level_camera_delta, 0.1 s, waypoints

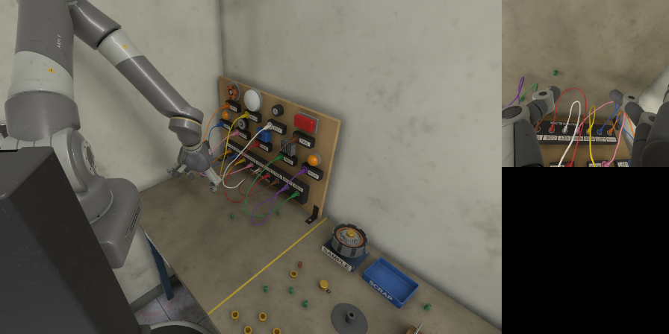R -175 603 766, 2 97 24, -83 -12 55, 80, tips 0 -53 176, 30 125 157, 0 51 178, -30 125 157. Base. Camera 798, 0 58 82, 100 0 0

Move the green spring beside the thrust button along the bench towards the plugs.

done
